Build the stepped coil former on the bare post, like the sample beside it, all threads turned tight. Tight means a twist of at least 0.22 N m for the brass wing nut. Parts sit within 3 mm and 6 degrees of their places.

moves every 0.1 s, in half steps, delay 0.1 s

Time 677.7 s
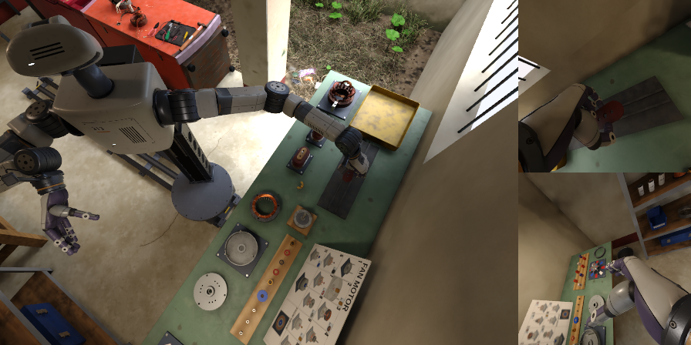C568 R374659272577543454439533428096t515488623i521606624m504606625r487607622l472604602e277649292 L583735347483598507409481537018t518477609i517432608m506455563r490457556l478458551e508684404

L408502561502510506500e429554569
L408506561502510506500t502475482i504520492e426556559
L408508559502510506500e424552553
L408508559502510506500e420542555
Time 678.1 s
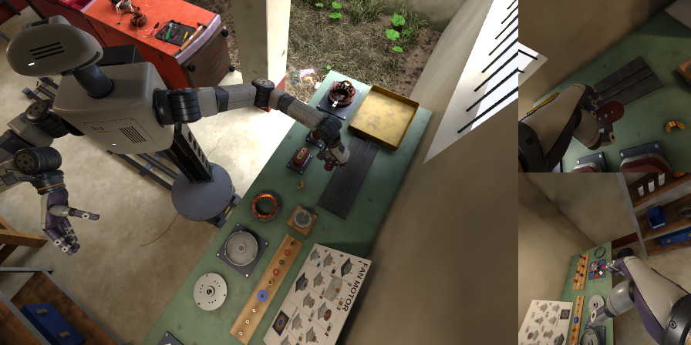C568 R374659272577544454439533428096t515488623i521606624m504606625r487607622l472604602e277649292 L566735359482598510411479542018t518476609i521431609m506455563r490457556l478458551e495694419

L408510559500510506500i498523489e418542547
L412512557502510506500e416544537
L416518553502508506500t501478485i499526487
L434518541502508504500
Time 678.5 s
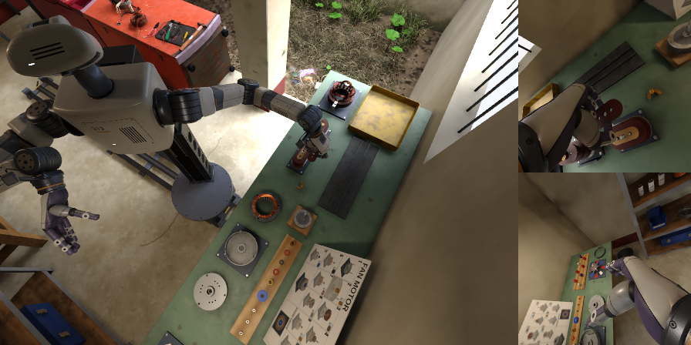C568 R374659272577543454439533428096t515488623i521606624m504606625r487607622l472604602e277649292 L549737371480597512415476547018t519474608i516428610m506455563r490457556l478458551e479702428

L456520530
R500500500 L478516516
L490510506
L496504500
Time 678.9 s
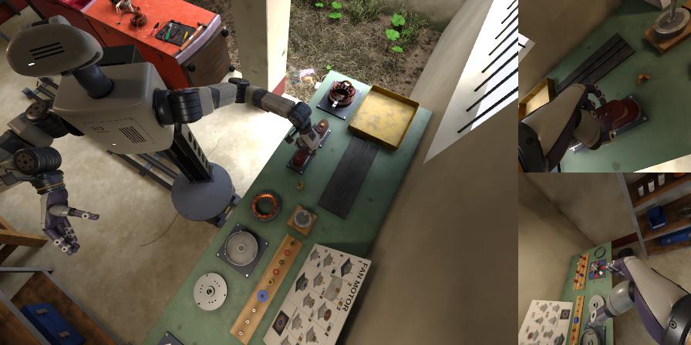C568 R374659272577543454439533428096t515488623i521606624m504606625r487607622l472604602e277649292 L541740376479597513416475549017t518474608i524428610m506455563r490457556l478458551e469705433

hold
hold
Lt503478485
hold
hold
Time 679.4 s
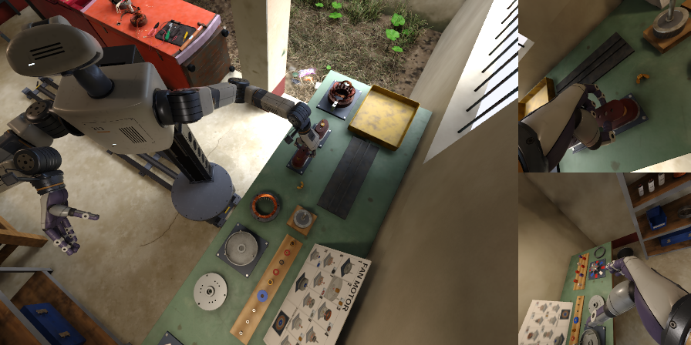C568 R374659272577543454439533428096t515488623i521606624m504606625r487607622l472604602e277649292 L540741376479597513416475549017t518474608i524428610m506455563r490457556l478458551e468705433

L500502502498498498500
L498504502496496494500
L496506504494492488500
L496508504494490486500
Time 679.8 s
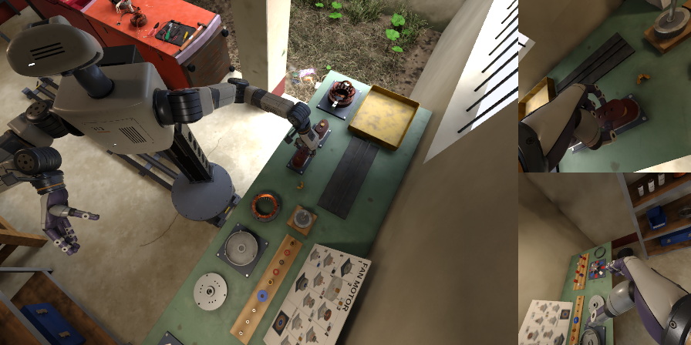C568 R374659272577544454439533428096t515488623i521606624m504606625r487607622l472604602e277649292 L540741376480597512416477548018t520475608i524428610m506455563r490457556l478458551e467706433

L496510502494492488500
L498512502496496492500
L500512502498498496500
L500512500t502478486i497526486
